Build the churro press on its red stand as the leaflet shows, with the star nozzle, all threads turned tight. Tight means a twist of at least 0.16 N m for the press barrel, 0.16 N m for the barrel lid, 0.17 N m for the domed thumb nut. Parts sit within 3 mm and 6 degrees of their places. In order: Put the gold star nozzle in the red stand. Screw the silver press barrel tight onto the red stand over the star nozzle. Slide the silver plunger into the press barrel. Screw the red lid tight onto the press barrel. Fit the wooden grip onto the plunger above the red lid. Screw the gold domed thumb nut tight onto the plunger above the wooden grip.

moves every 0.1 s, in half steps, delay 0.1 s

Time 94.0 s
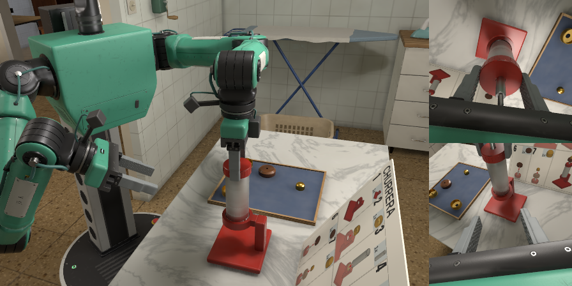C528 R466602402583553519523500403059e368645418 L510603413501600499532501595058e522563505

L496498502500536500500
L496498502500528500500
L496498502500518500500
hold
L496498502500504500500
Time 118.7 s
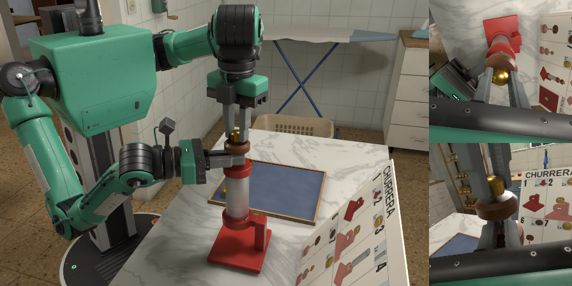C528 R513596413599504513513500401011e400656444 L510583413500600499580499439024e517548504

L499502503500590500500
L499502503500608500500
L499502503500610500500
L499502503500610500500
L499500503500608500500
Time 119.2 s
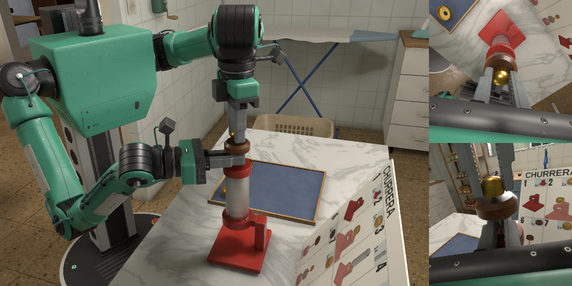C528 R513596413599504513513500401011e400656444 L510583413500600499509499400024e517550504

L499500503500610500500
L499500503500610500500
L499500503500610500500
L499500503500608500500
L499500503500608500500
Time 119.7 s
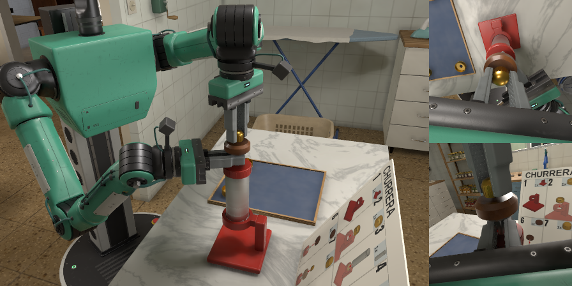C528 R513596413599504513513500401011e400656444 L510583413501600500427500432024e517551504

L499500503500608500500
L499500503500608500500
L499500503500610500500
L499500503500610500500
L499500503500610500500
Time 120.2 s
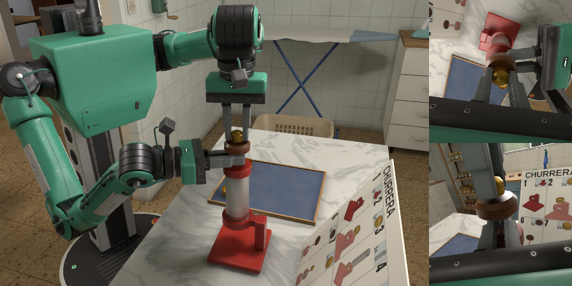C528 R513596413599504513513500401011e400656444 L510584413501600499407501536024e517552503

L499500503500608500500
L499500503500608500500
L499500503500608500500
L499500503500608500500
L499500503500608500500
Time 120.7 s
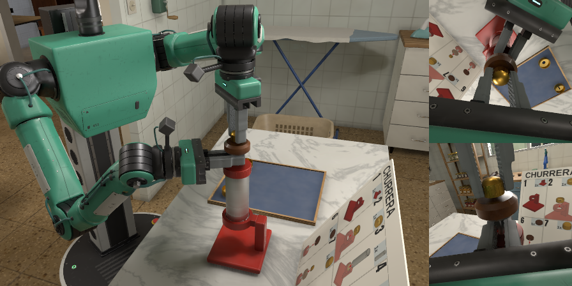C528 R513596413599504513513500401011e400656444 L510584413501600499481501598024e518553503

L499500503500610500500
L499500503500610500500
L499500503500608500500
L499500503500608500500
L499500503500604500500
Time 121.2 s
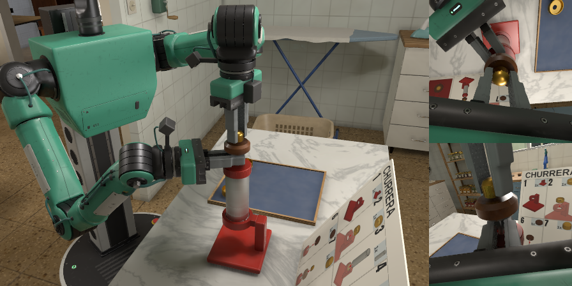C528 R513596413599504513513500401011e400656444 L510584413500600499574501568024e518554503

L499500503500576500500
L499500503500544500513
hold
L499500503500496500500
L499498503500454500500
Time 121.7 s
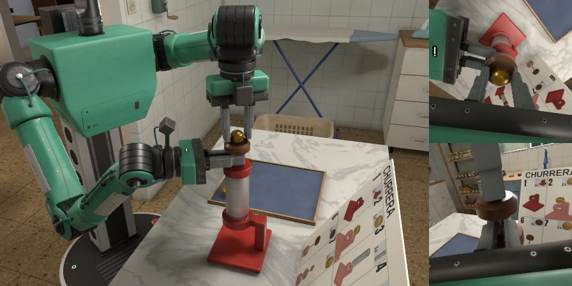C528 R513596413599504513513500401011e400656444 L510584413500600499596500526037e518554503

L497498504500412500500
L497498504500394500500
L499498503500392500500
L499498503500390500500
L498498501500390500500
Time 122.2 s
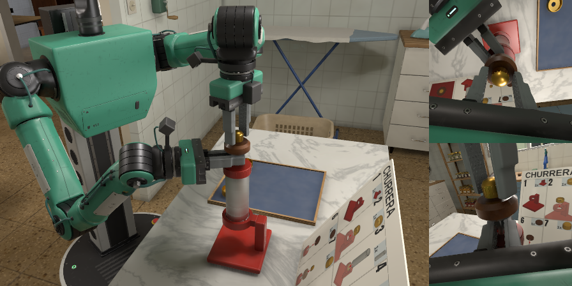C528 R513596413599504513513500401011e400656444 L510584413500600499554501584037e518554503

L498498501500390500500
L499498503500390500500
L497498504500390500500
L497498504500390500500
L499498503500392500500
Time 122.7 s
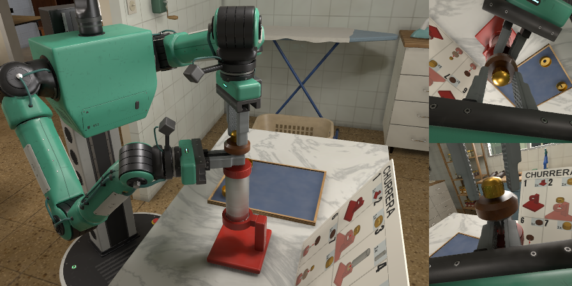C528 R513596413599504513513500401011e400656444 L510584413500600499447501585037e518553503

L499498503500392500500
L499498503500390500500
L499498503500390500500
L499498503500390500500
L499498503500390500500
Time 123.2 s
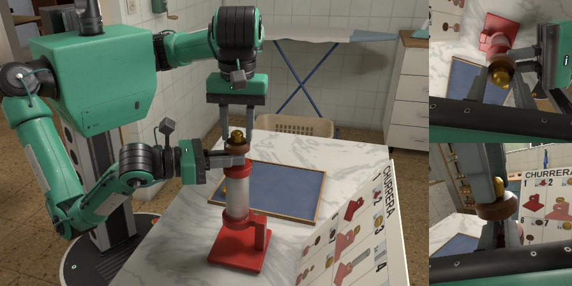C528 R513596413599504513513500401011e400656444 L510584413500600499400500500037e517552503

L499498503500390500500
L499498503500392500500
L497498504500392500500
L496498502502390499500
L498498501502390499500
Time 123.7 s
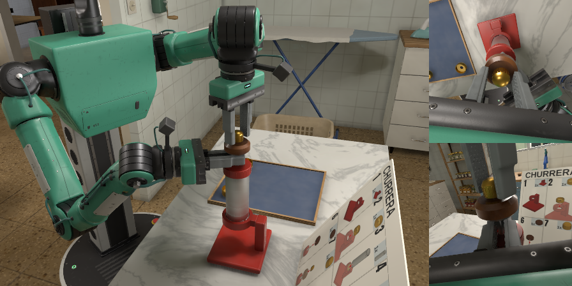C528 R513596413599504513513500401011e400656444 L510584413500600499448499414037e517551504

L498498501500390500500
L500498504500392500500
L500498504500392500500
L499498503500390500500
L496498502500398500463
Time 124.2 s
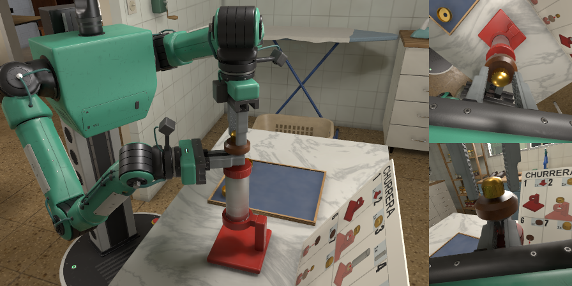C528 R513596413599504513513500401011e400656444 L510584413500600499546499411037e517549504

L496498502500434500500
L499498503500476500500
hold
L499500503500500500500
hold
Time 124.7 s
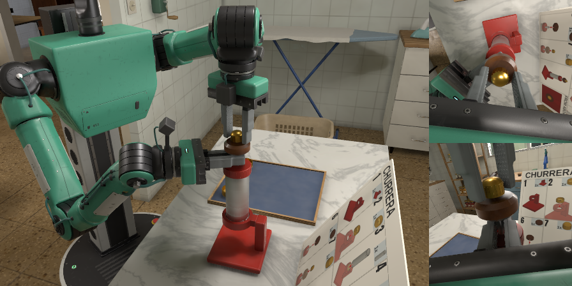C528 R513596413599504513513500401011e400656444 L510584413500600499577499436024e517549504

hold
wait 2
L499500503500542500500
L499500503500586500500
L498500501500604500500
L498500501500604500500
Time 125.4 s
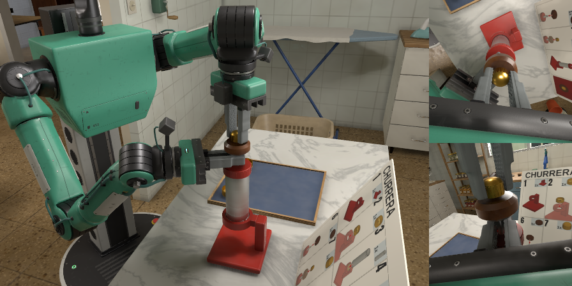C528 R513596413599504513513500401011e400656444 L510584413500600499545499411024e517549504

L499500503500604500500
L499500503498606501500
L499500503498606501500
L498500501500606500500
L498500501500604500500
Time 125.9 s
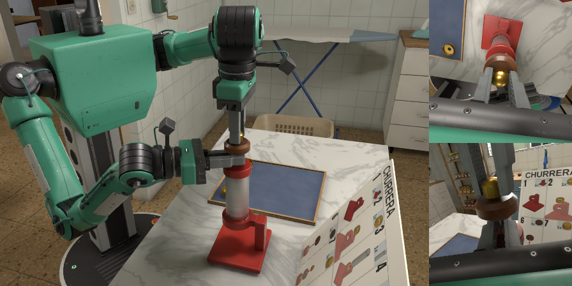C528 R513596413599504513513500401011e400656444 L510584413500600500451500413024e517551503

L498500501498606501500
L499500503498606501500
L499500503498604501500
L499498503500604500500
L499498503500606500500
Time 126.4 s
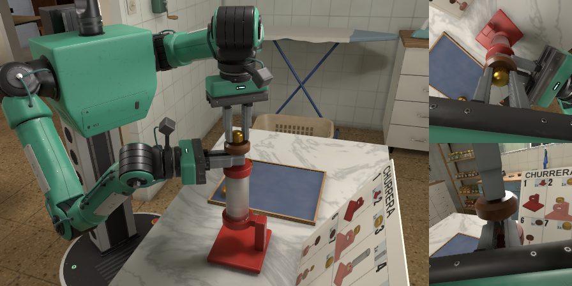C528 R513596413599504513513500401011e400656444 L510584413501600500400501492024e517552503

L499498503498606501500
L499498503498604501500
L499498503500604500500
L499500503500606500500
L499498503500606500500
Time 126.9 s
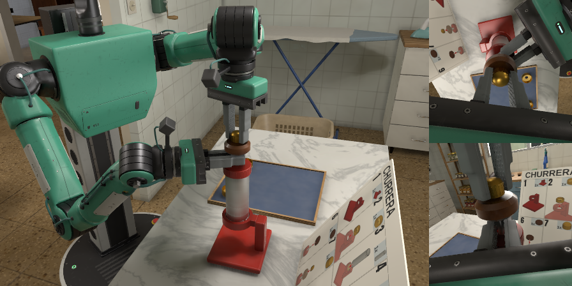C528 R513596413599504513513500401011e400656444 L510584413501600499431501573024e517553503

L499498503500604500500
L499498503500604500500
L499498503500606500500
L499498503500606500500
L499498503500606500500
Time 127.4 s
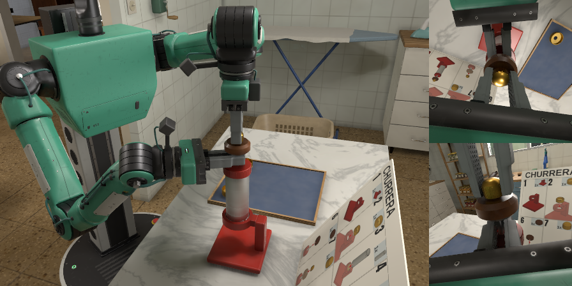C528 R513596413599504513513500401011e400656444 L510584413500600499532501595024e518554503

L499498503500604500500
L499498503500600500500
L499498503500572500500
L499498503500544500513
hold
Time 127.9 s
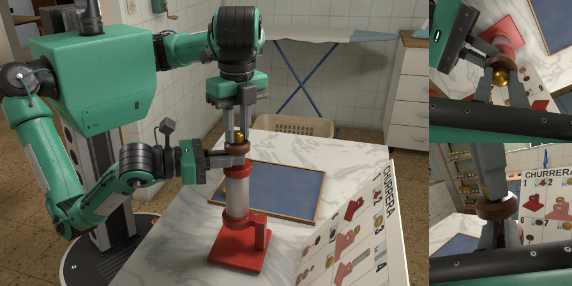C528 R513596413599504513513500401011e400656444 L510584413500600499591500542024e518554503

L498498501500496500500
L498498501500454500500
L499498503500414500500
L499498503500396500500
L497500504500394500500
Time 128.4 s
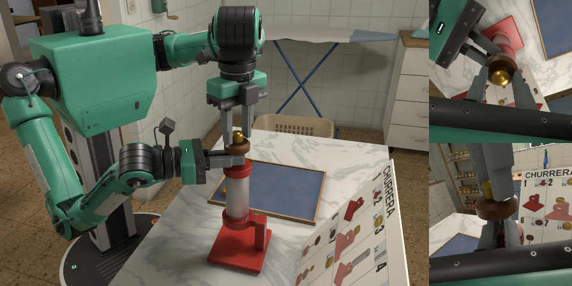C528 R513596413599504513513500401011e400656444 L510584413500600499569500572037e518554503

L497500504500394500500
L499498503500394500500
L498496501500394500500
L496498502500394500500
L499498503500394500500
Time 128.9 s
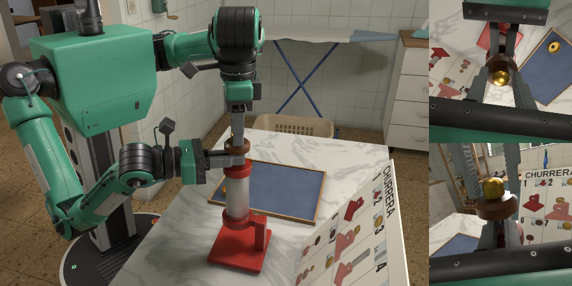C528 R513596413599504513513500401011e400656444 L510584413500600499486501599037e518553503

L499498503500392500500
L499498503500392500500
L499498503500392500500
L499498503500394500500
L499498503500394500500
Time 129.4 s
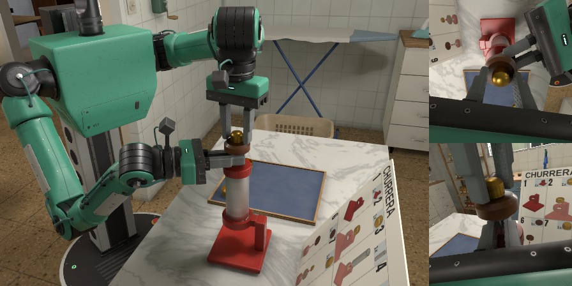C528 R513596413599504513513500401011e400656444 L510584413500600499406500533037e517552503

L497498504500394500500
L497498504500394500500
L499498503500392500500
L499498503500392500500
L499498503500392500500
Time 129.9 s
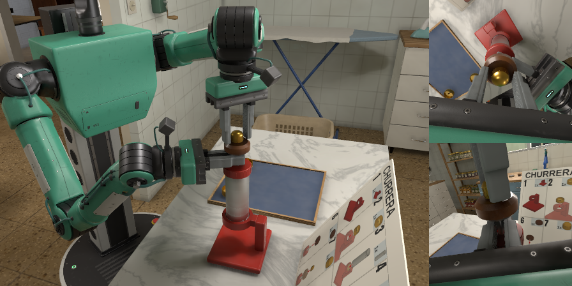C528 R513596413599504513513500401011e400656444 L510584413500600499415500447037e517551504

L499498503502392499500
L499498503502394499500
L496498502500394500500
L499498503500394500500
L499498503500394500500
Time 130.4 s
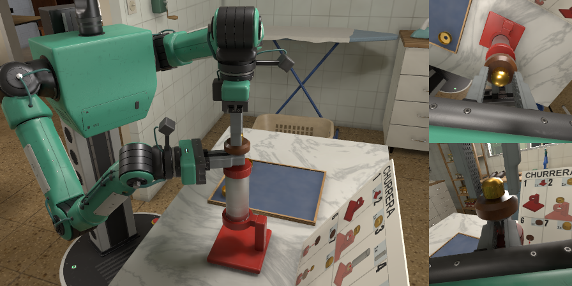C528 R513596413599504513513500401011e400656444 L510584413500600499509499400037e517550504

L499498503500392500500
L499498503500400500463
L499500503500436500500
L496500502500476500500
hold
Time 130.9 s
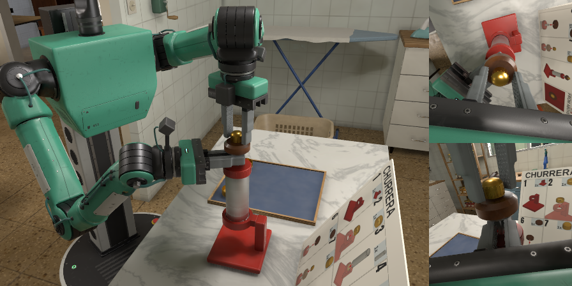C528 R513596413599504513513500401011e400656444 L510584413500600499576499435037e517549504

L499498503500500500500
hold
hold
hold
hold
L499498503500544500500
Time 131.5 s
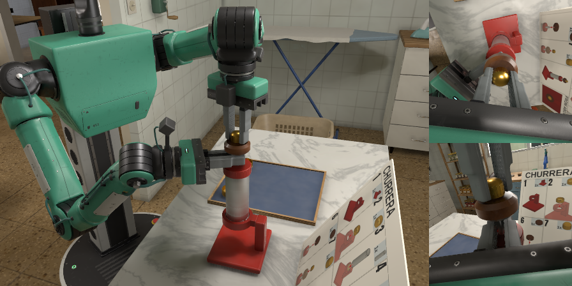C528 R513596413599504513513500401011e400656444 L510584413500600499577500436024e517549504

L499498503500586500500
L499498503500602500500
L499498503500604500500
L499498503500606500500
L499498503498606501500
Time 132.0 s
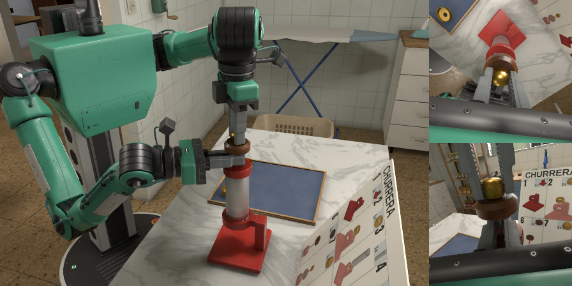C528 R513596413599504513513500401011e400656444 L510584413500600500508500400024e517550504

L499498503498606501500
L499498503500606500500
L499498503500606500500
L499498503498604501500
L499498503498606501500
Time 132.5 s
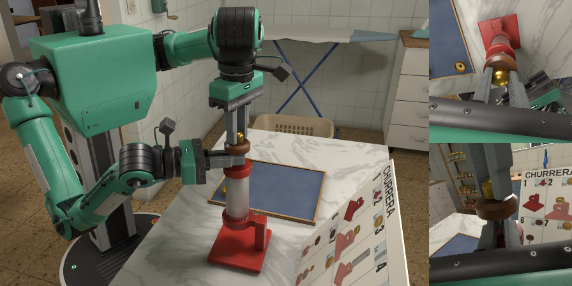C528 R513596413599504513513500401011e400656444 L510584413500600500421500438024e517552504

L498498501498606501500
L498498501500606500500
L498498501500606500500
L498498501498604501500
L499498503498604501500
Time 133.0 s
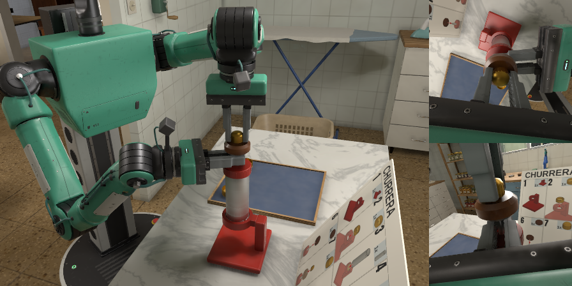C528 R513596413599504513513500401011e400656444 L510584413501600500405501532024e517553503

L499498503498604501500
L496498502500606500500
L496498502500606500500
L496498502500606500500
L499498503500604500500
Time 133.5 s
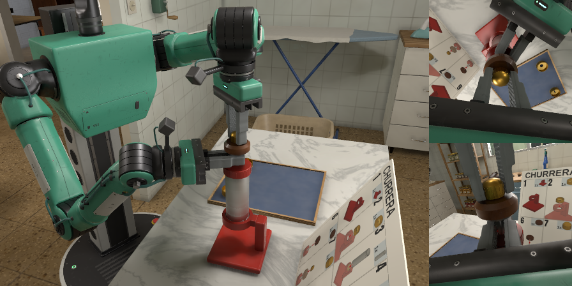C528 R513596413599503513513500401011e400656444 L510584413501600499474501596024e518554503

L499498503500606500500
L499498503500606500500
L499498503500604500500
L499498503500606500500
L499498503500600500500
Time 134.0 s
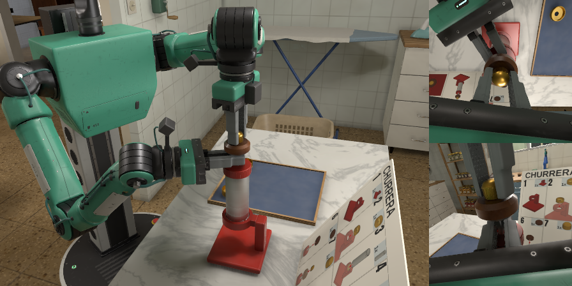C528 R513596413599503513513500401011e400656444 L510584413501600499558501582024e518554503

L499498503500574500500
L497498504500542500513
L497498504500518500500
L499498503500496500500
L499498503500454500500
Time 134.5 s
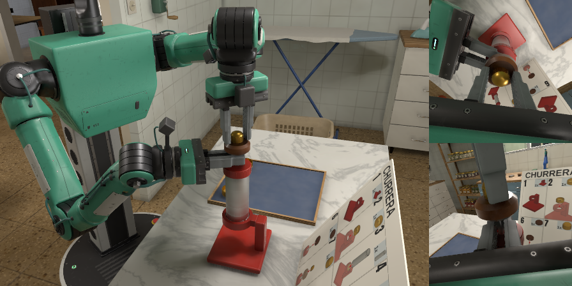C528 R513596413599504513513500401011e400656444 L510584413500600499593500538037e518555503

L498498501500416500500
L498498501500398500500
L499498503500392500500
L499498503500392500500
L499498503500394500500
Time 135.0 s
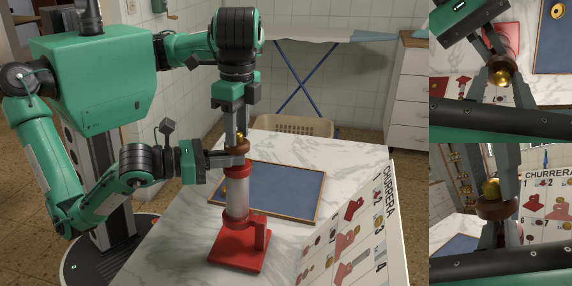C528 R513596413599504513513500401011e400656444 L510584413501600499535501594037e518554503

L497498504500394500500
L497498504500394500500
L499498503500394500500
L499498503500392500500
L499498503500392500500
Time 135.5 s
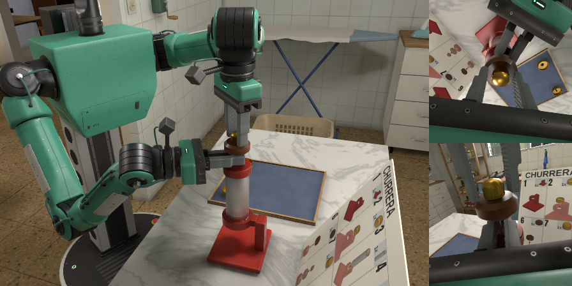C528 R513596413599504513513500401011e400656444 L510584413500600499441501581037e518553503

L499498503500392500500
L499498503500394500500
L499498503500394500500
L499498503500394500500
L497498504500392500500
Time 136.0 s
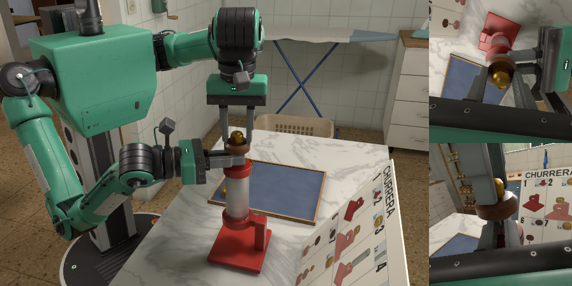C528 R513596413599504513513500401011e400656444 L510584413500600500400500494037e518552503

L497498504500392500500
L499498503500392500500
L498498501500394500500
L498498501502394499500
L497498504502394499500
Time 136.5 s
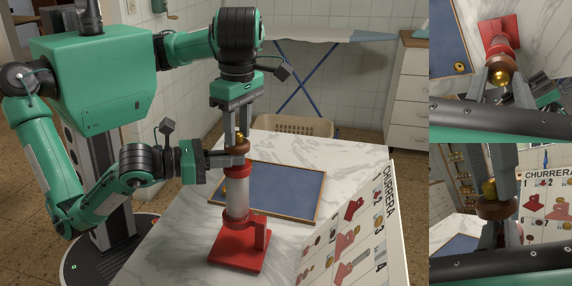C528 R513596413599504513513500401011e400656444 L510584413500600499451499413037e517551504

L497498504500394500500
L499498503500392500500
L499498503500392500500
L499498503500394500500
L499498503500400500463
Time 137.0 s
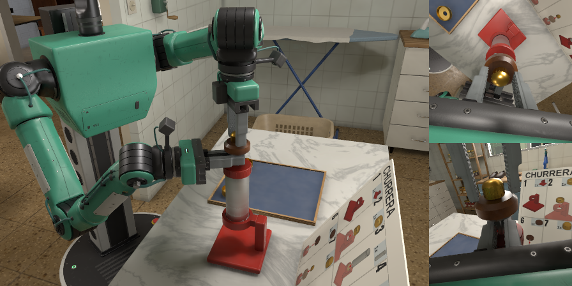C528 R513596413599503513513500401011e400656444 L510584413500600499547499412037e517549504

L499498503500436500500
L498498501500476500500
hold
L499498503500500500500
hold
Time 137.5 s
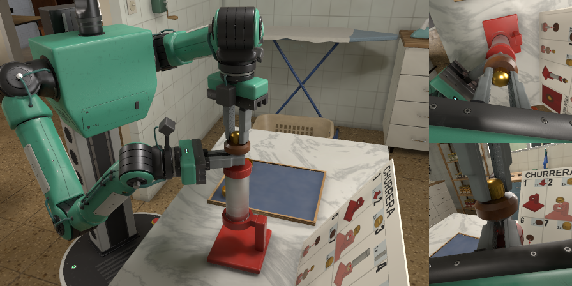C528 R513596413599504513513500401011e400656444 L510584413500600499577499436024e517549504

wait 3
L499498503500544500500
L499498503500588500500
L499498503500602500500
L499498503500604500500
L499498503500606500500
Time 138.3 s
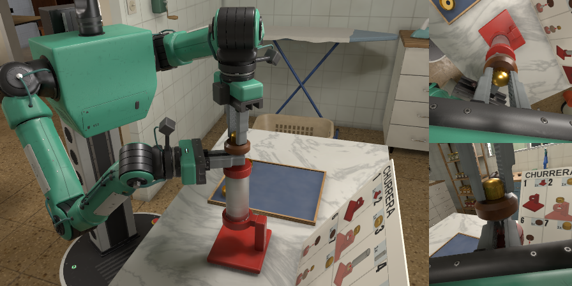C528 R513596413599504513513500401011e400656444 L510584413500600500527500404024e517550504

L499498503500606500500
L499498503500606500500
L499498503498604501500
L499498503498604501500
L499498503500604500500
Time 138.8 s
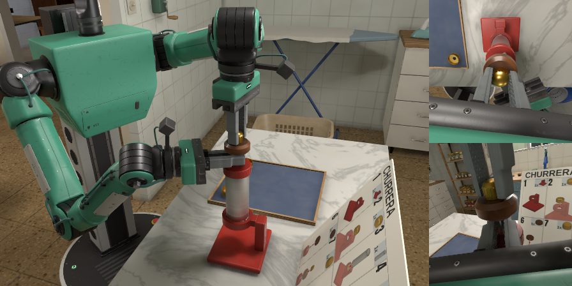C528 R513596413599504513513500401011e400656444 L510584413500600500435500424024e517551504

L496498502500606500500
L496498502498606501500
L499498503498606501500
L499498503498606501500
L499498503500604500500
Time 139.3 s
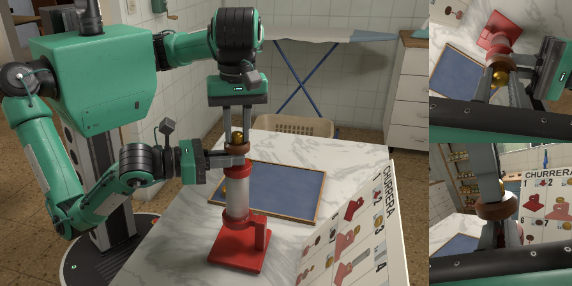C528 R513596413599504513513500401011e400656444 L510584413501600499401501512024e518553503

L499498503500606500500
L499498503500606500500
L499498503500604500500
L499498503500604500500
L499498503500606500500
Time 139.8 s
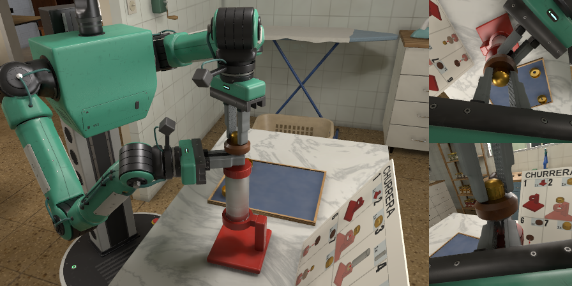C528 R513596413599504513513500401011e400656444 L510585413501600499455501589024e518553503

L499498503500604500500
L499498503500606500500
L499498503500606500500
L499498503500606500500
L499498503500606500500
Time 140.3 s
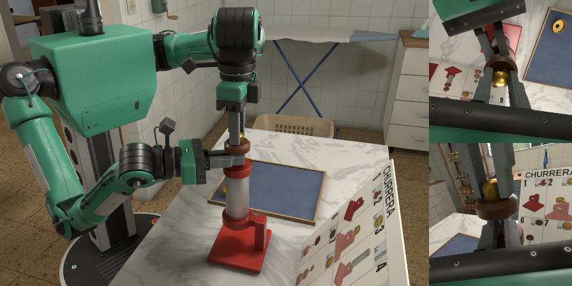C528 R513596413599504513513500401011e400656444 L510585413501600499550501587024e518554503

L498498501500600500500
L498498501500574500500
L499498503500542500513
L499498503500518500500
L499498503500496500500
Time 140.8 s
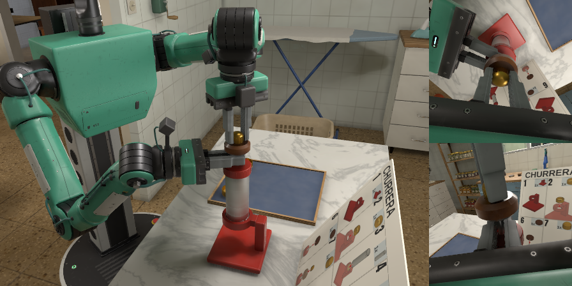C528 R513596413599504513513500401011e400656444 L510585413500600499592500539030e518555503

L496498502500454500500
L497498504500414500500
L499498503500396500500
L499498503500394500500
L499498503500394500500
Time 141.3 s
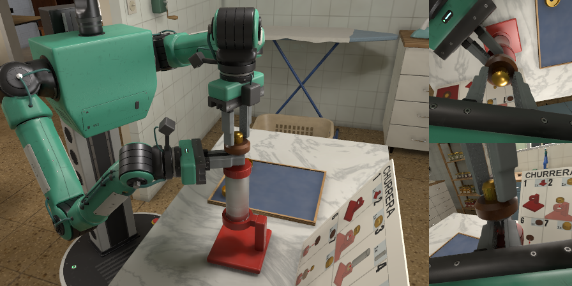C528 R513596413599504513513500401011e400656444 L510585413500600499554501584037e518554503

L499498503500392500500
L499498503500394500500
L496498502500394500500
L496498502500394500500
L499498503500392500500
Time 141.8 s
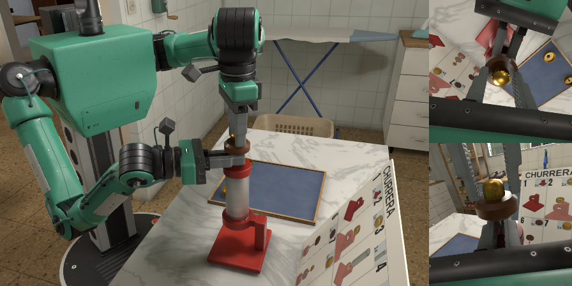C528 R513596413599504513513500401011e400656444 L510585413500600499458501591037e518553503

L500498504500392500500
L499498503500394500500
L499498503500394500500
L499498503500394500500
L499498503500392500500
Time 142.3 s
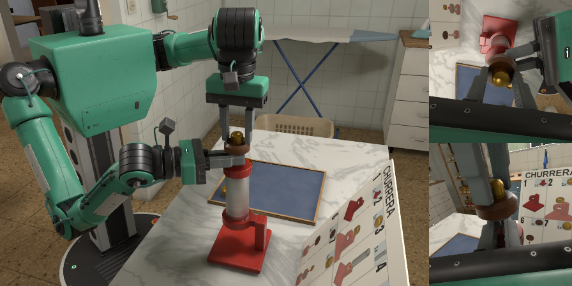C528 R513596413599503513513500401011e400656444 L510585413500600499401500514037e518552503

L496498502500392500500
L497498504500394500500
L499498503502394499500
L499498503502392499500
L496498502500394500500
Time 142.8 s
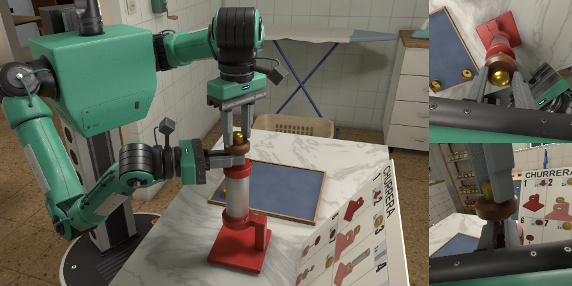C528 R513596413599504513513500401011e400656444 L510585413500600500435500424037e517551503

L499498503500394500500
L499498503500394500500
L499498503500392500500
L499498503500394500500
L499498503500394500500
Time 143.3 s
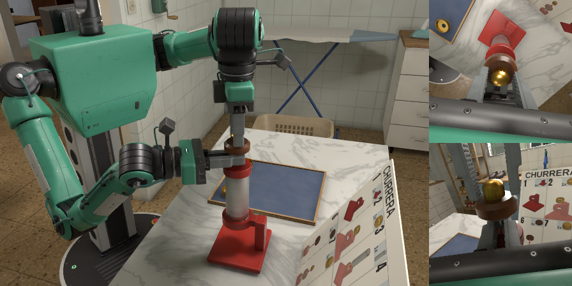C528 R513596413599504513513500401011e400656444 L510585413500600499529499404037e517550504

L497498504500400500463
L499498503500436500500
L499498503500476500500
hold
hold
